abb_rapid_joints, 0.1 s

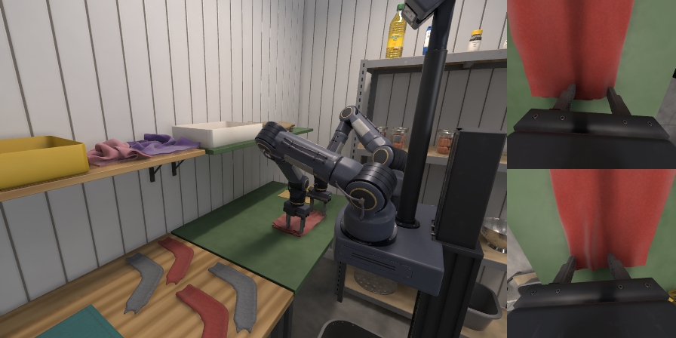R joints 32 50 18 122 -91 32 -18, 363 -255 28, 3 0 -100, 99 -10 3, 60. L joints -6 73 27 104 -80 46 -2, 384 -25 28, 3 0 -100, -100 9 -3, 60. Torso joints 589. Base. Camera -39 904 585, 56 -79 -27, -82 -58 1
T_ROB_R: MoveAbsJ [32.3,50.4,18.3,121.6,-90.9,31.8,-18.1], vmax, fine, tool0;
T_ROB_R: g_MoveTo 60.2;
T_ROB_L: MoveAbsJ [-6.4,72.7,27.0,103.7,-80.2,46.3,-2.0], vmax, fine, tool0;
T_ROB_L: g_MoveTo 60.1;
Set_torso [589.3];
Set_base [0.0,0.0,0.0];

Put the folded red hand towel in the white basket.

T_ROB_R: MoveAbsJ [32.3,50.7,18.1,121.6,-91.6,31.7,-17.5], vmax, fine, tool0;
T_ROB_L: MoveAbsJ [-6.5,73.0,26.8,103.6,-80.6,46.1,-1.7], vmax, fine, tool0;
